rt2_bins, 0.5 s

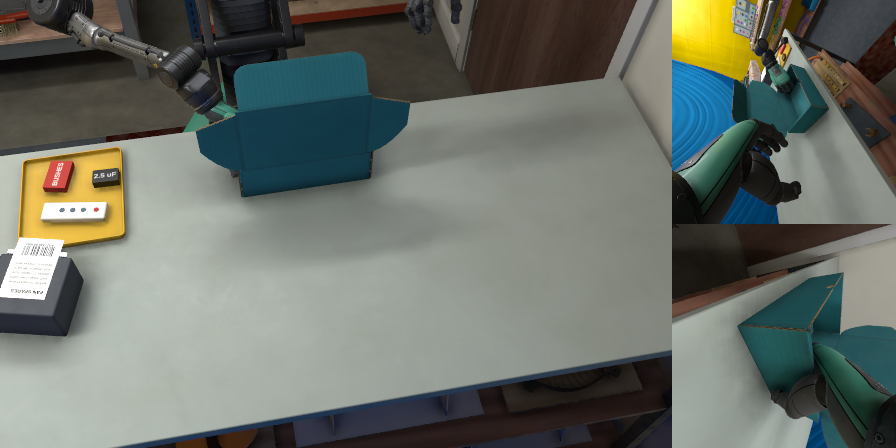R 576 -72 825, 64 -11 -76, -4 98 -18, 3, tips 18 33 124, 26 53 125, 4 51 124, -12 52 120, -27 51 109. L 460 325 1014, 53 10 -84, -19 98 1, 54, tips 15 -12 125, 21 -82 125, 4 -82 125, -13 -83 122, -28 -85 109. Base. Camera 1448 -95 1885, -55 13 -82, 22 98 1

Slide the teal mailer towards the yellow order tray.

0 130 125 128 128 129 128 255 128 128 128 128 128 128 128 128 128 128 128 128 128 128 128 129 125 128 129 128 128 111 128 128 128 128 128 128 128 128 128 128 128 128 128 128 128 187 63 121
